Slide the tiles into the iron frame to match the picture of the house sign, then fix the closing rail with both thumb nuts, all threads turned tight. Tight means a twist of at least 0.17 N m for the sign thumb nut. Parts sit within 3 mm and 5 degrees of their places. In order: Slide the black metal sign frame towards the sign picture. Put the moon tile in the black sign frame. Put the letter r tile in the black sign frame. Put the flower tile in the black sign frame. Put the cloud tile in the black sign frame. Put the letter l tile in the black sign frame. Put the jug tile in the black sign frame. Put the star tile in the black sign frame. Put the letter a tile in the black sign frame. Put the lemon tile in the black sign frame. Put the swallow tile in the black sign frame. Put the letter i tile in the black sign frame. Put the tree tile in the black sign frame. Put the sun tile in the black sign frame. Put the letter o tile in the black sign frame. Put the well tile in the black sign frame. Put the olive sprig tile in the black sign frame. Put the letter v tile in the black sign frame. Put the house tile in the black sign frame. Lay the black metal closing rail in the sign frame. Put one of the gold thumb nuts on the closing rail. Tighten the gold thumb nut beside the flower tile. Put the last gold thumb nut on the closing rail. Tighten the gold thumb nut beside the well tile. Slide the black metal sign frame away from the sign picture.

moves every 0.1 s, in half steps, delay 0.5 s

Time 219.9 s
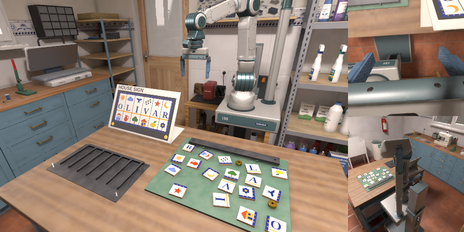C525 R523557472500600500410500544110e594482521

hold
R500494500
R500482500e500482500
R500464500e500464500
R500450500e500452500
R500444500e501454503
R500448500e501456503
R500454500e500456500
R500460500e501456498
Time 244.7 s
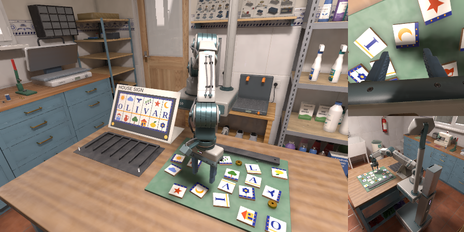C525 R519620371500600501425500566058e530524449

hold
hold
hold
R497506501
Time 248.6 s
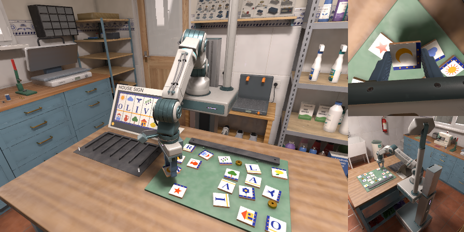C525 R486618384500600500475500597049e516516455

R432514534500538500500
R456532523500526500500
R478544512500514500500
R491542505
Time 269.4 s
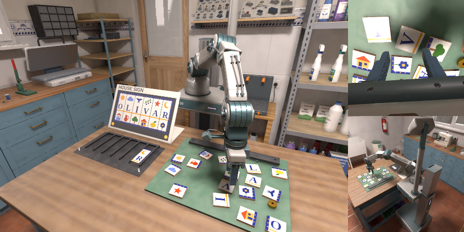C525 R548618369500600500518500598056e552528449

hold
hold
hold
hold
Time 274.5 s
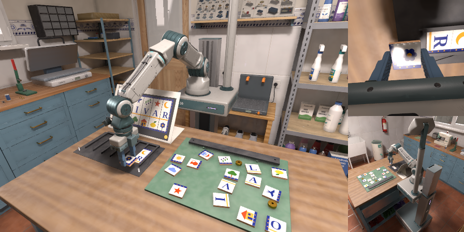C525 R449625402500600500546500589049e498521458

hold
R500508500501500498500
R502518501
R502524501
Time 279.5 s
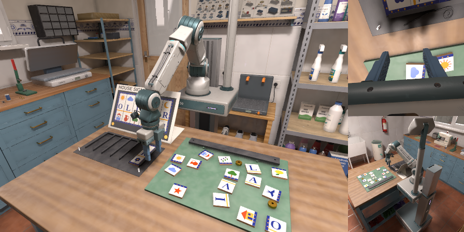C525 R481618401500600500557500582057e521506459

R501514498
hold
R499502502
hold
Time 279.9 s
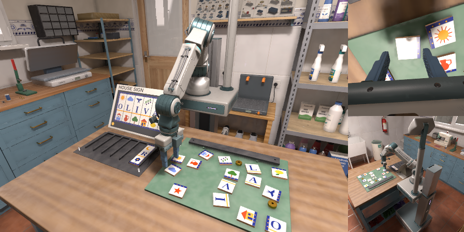C525 R493622396500600500563500578057e527510456

hold
R502510501
R503518503
R505526504
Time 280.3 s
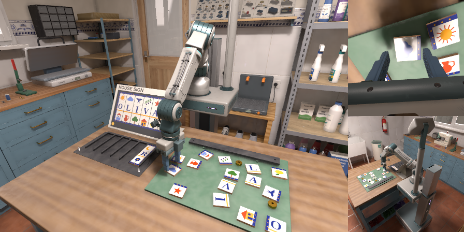C525 R493624396500600500563500578057e527511456

R503524503
R502522501
R500518500
hold
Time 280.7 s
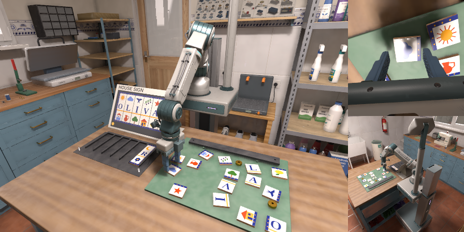C525 R493626396500600500563500578057e527512455

hold
hold
R500500500
hold
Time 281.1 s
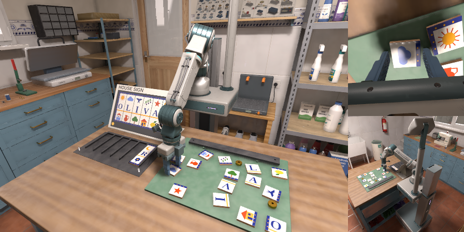C525 R494631397500600500563500578057e526514454

R500500500500500500460
R500500500500500500460
R500500500500500500460
R500500500500500500490
R500500500500500500490
R500500500500500500490
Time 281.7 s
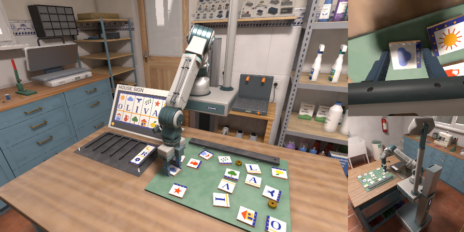C525 R494631397500600500563500578057e526515454

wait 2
R500490500
R500474500
R492454503
R480438507
R454440516500498500500
R425460525500496500500
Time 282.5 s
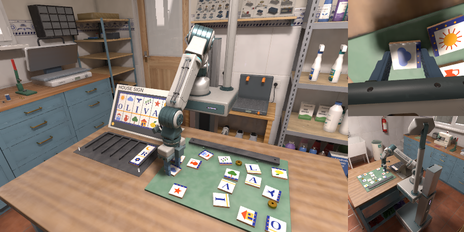C525 R494631396500600500563500578049e526514454

R397482535500494500500
R380494539501492498500
R372498542500492500500
R371500544500492500500
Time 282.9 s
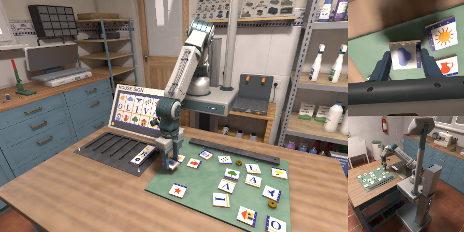C525 R490620398500600500562500578049e525508458

R371500544500492500500
R371500544500492500500
R371500544499492502500
R371500544499492502500
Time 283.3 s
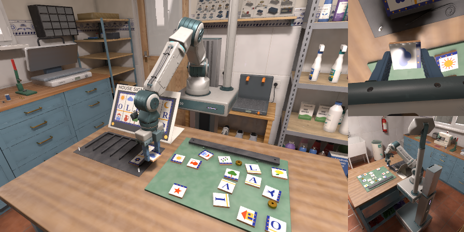C525 R467618405500600500558500581049e512508461

R371500544499492502500
R371500544500492500500
R376502543500492500500
R384502540500492500500
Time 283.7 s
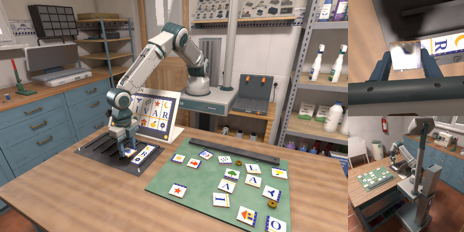C525 R441618413500600500554500584049e496513464

R406514532499494502500
R437530521499496502500
R468542510
R488542504
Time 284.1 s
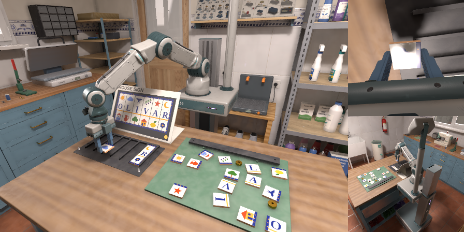C525 R416618422501600500549500587049e479523469

R498532499
R500520500
R500508500
hold
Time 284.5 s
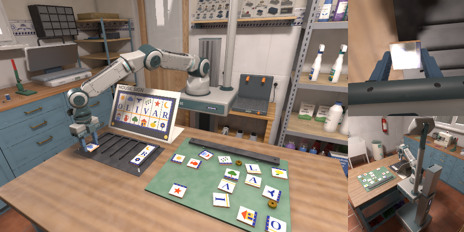C525 R401623426500600500546500589049e470535473

hold
hold
R500510500
R502520501
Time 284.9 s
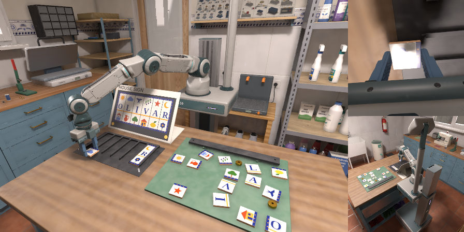C525 R401628426500600500546500589049e469538473

R502526501
R501522503500498500500
R505514509
R508504516
R516500528
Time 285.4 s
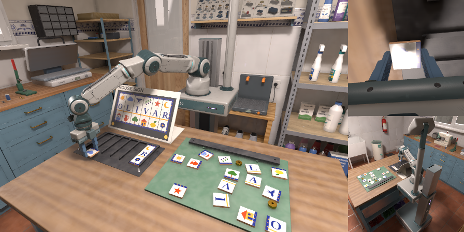C525 R401630426500600500546500589049e469539473

R519500538
R525500549
R528500553
R526500548
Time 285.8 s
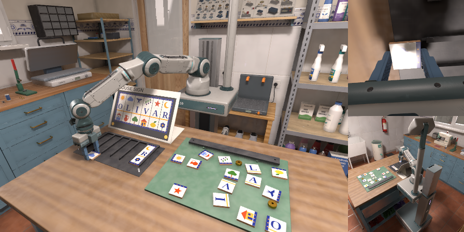C525 R402633429500600500545500589049e469539473

R520500536
R510500522
hold
hold
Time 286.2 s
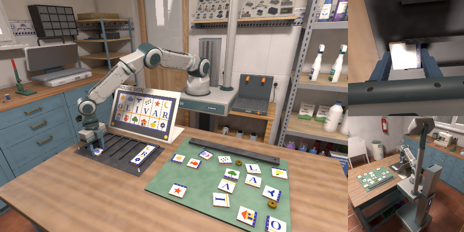C525 R406633437500600499545501589049e471528475

hold
R500500500500500500510
R500500500500500500508
hold
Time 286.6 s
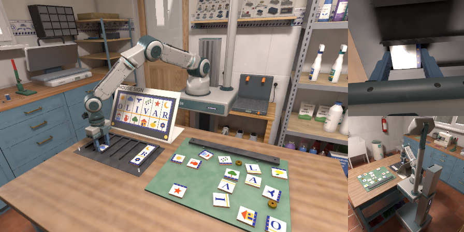C525 R409633442500600500545500589049e472523476

hold
hold
hold
hold
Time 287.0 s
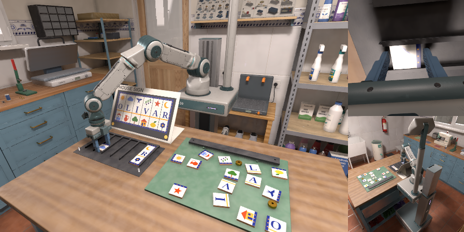C525 R409633442500600500545500589057e472523476

hold
R500492500
R500476500
R505452498
R515432495
R535432489500498500500
R564452481502496501500
R592476471502494501500
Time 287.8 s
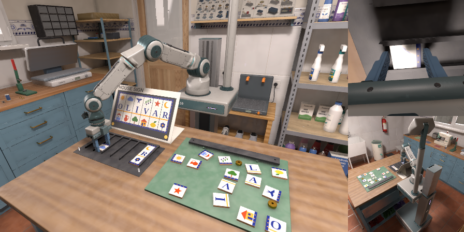C525 R409631442500600500545500589057e472522476

R615490463501494498500
R627496460501494498500
R631500461500492500500
R632500460500492500500
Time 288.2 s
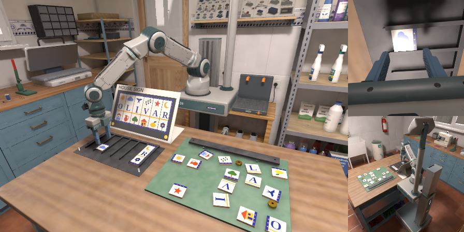C525 R416619440500600500544500590057e479512477

R629500461500492500500
R629500461501492498500
R629500461501492498500
R630500459500492500500
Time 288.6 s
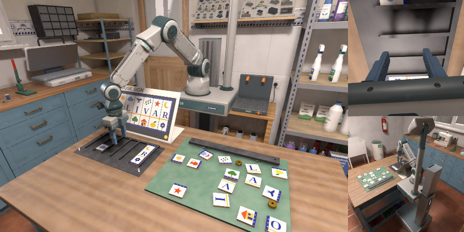C525 R440618433500600500540500592057e493502473

R630498459500492500500
R632500460500492500500
R631500461500494500500
R631500461500494500500
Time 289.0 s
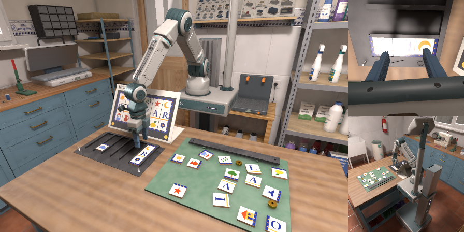C525 R469618424500600500534500594057e508497470

R629500461501492498500
R629500461501492498500
R629500461500492500500
R631500461500492500500
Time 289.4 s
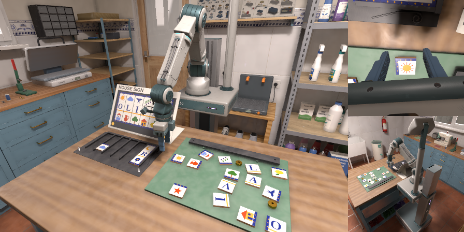C525 R492618418500600500530500595057e524495468

R632500460500492500500
R629500461501492498500
R629500461498492499500
R629500461498492499500
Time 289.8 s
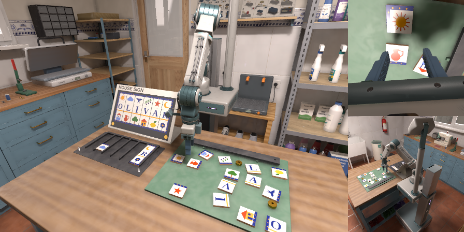C525 R518618410500600500525500597057e538495467

R629500461500492500500
R617504464500494500500
R594512472500494500500
R562522482
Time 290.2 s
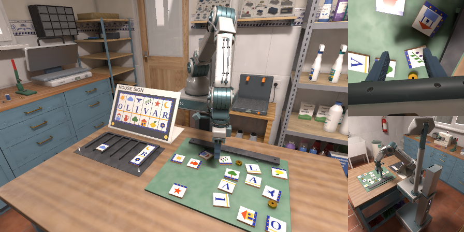C525 R545618402500600500520500598057e552499466

R532528490
R512528496
R503520499
R500510500
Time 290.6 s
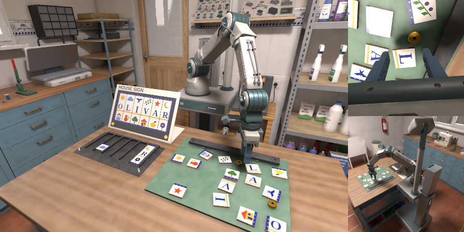C525 R570619395499600500514500599057e564506464

hold
hold
hold
hold
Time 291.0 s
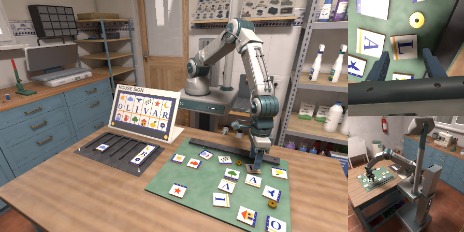C525 R573624394500600500514500599057e567510462

R498510499
R496520498
R496526498
R496524498
R498520499
R500518500
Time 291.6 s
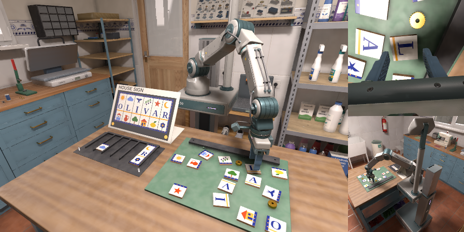C525 R573625394500600500514500599057e567511462

hold
hold
hold
hold
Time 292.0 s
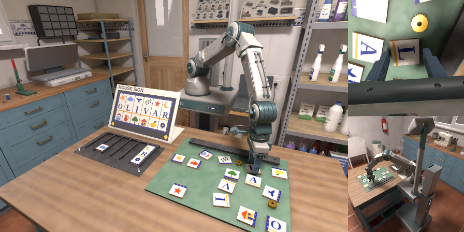C525 R572629394500600500514500599057e567514460

hold
R500500500500500500460
R499500502500500500460
R499500502500500500490
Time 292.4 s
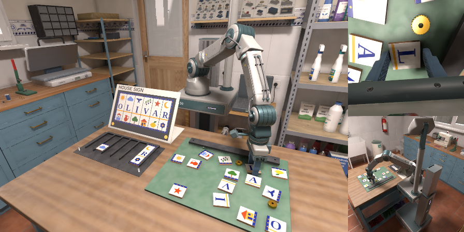C525 R572631394500600500514500599057e567514460

R500500500500500500490
R500500500500500500490
hold
hold
hold
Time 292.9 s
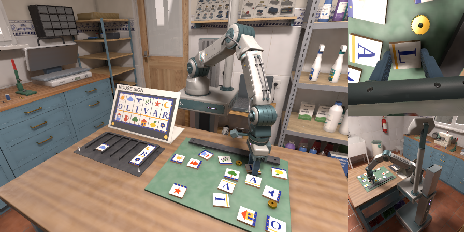C525 R572631394500600500514500599049e567514460

R500492500
R500476500
R493456501
R479438504
R455440509500502500500
R427456515501504498500
R400480521501506498500
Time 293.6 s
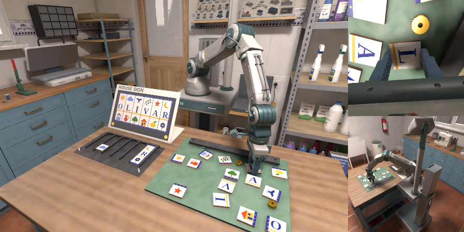C525 R572629394500600500514500599049e567513460

R380492522500508500500
R373498525500508500500
R370498526500508500500
R369500528502508501500
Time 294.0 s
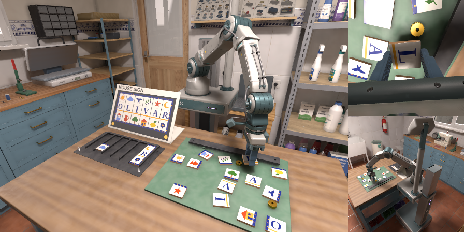C525 R564619396500600500515500599049e562505464

R369500528501506503500
R369500528499506502500
R369500528500508500500
R367500527500508500500
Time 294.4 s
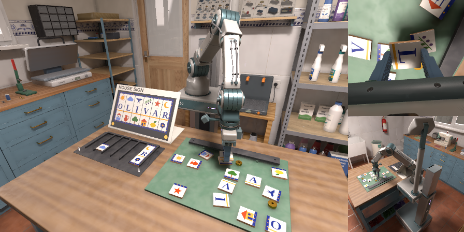C525 R536618401501600500521500598049e549500464

R368500525500508500500
R370500526500508500500
R370498526500508500500
R369500528500506500500
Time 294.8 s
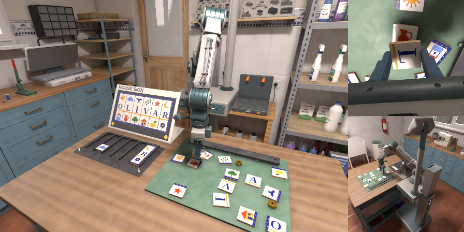C525 R513618405500600500525500597049e535498464

R369500528499506502500
R369500528499508502500
R370500526500508500500
R370498526500508500500
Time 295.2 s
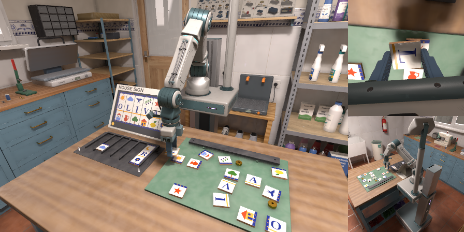C525 R484618411501600500531500595049e521499465

R369500528500506500500
R369500528499506502500
R370500526499508502500
R370500526499508502500
